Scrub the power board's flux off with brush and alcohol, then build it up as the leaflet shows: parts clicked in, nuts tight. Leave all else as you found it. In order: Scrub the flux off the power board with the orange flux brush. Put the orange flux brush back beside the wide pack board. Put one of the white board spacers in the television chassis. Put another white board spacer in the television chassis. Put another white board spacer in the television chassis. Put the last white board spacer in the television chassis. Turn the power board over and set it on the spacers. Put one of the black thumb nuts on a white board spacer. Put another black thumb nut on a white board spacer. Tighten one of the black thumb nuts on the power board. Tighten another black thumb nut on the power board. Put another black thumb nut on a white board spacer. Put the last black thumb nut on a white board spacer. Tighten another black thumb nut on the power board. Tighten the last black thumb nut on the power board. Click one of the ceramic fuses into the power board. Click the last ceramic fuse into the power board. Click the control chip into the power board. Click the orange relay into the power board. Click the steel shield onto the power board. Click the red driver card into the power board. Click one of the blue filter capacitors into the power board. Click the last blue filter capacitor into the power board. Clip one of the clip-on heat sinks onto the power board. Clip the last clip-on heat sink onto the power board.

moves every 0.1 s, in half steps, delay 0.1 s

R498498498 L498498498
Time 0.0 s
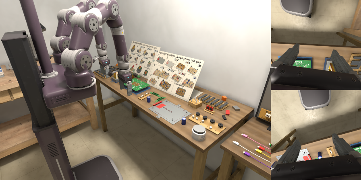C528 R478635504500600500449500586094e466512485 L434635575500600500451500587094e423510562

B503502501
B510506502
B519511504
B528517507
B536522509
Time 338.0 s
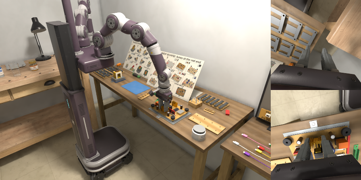C528 R537659483501600499439501580033e504544501 L390632685500600499419500558034e389507672

R498510500
R498516500
R498520500
R498524502
R498526502
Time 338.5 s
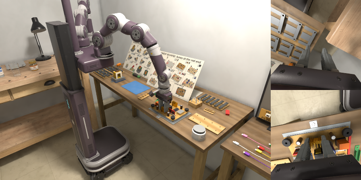C528 R537660483501600499439501580033e504545501 L390632685500600499419501558034e389507673

R502502498
R500502498
hold
hold
hold
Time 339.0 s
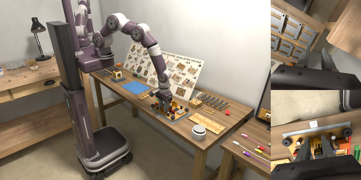C528 R537660483500600500439501580033e504544501 L390632685500600499419500558034e389507672

hold
R500500498
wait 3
R500500498500500500510 L500500500500500500540
L500500500500500500540
L498498498500500500540
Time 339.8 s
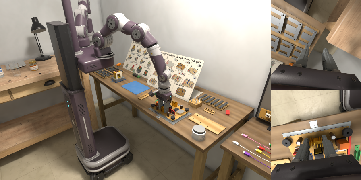C528 R537660482501600499439501580043e504544501 L391632685500600499419500558070e389507673

L498498498500500500524
hold
hold
hold
R498480502
R498452502500500500529
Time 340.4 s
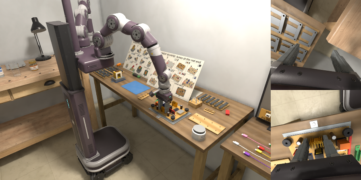C528 R537659482500600500439501580043e504543501 L391632684500600499419500558094e389507672

R498424502
R498404500500500500540
R498408500500500500522
R498428500
R498458500502500502500
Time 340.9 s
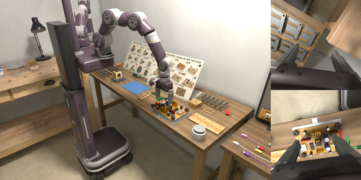C528 R537638483501600499439502580094e499525504 L390632685500600499419500558094e389507672

R498484500
hold
hold
hold
hold
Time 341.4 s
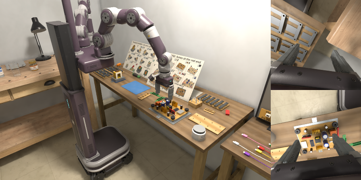C528 R537635483500600500439500580094e498524505 L391632684500600499419500558094e389507672

hold
hold
hold
hold
hold
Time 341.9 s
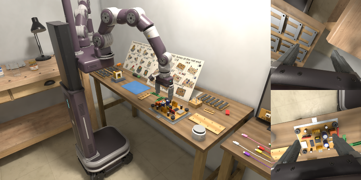C528 R537635483500600500439500580094e498524505 L391632684500600499419500558094e389507672

hold
hold
hold
hold
hold
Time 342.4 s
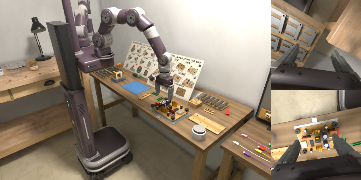C528 R537635483500600500439500580094e498524505 L391632684500600499419500558094e389507672

done
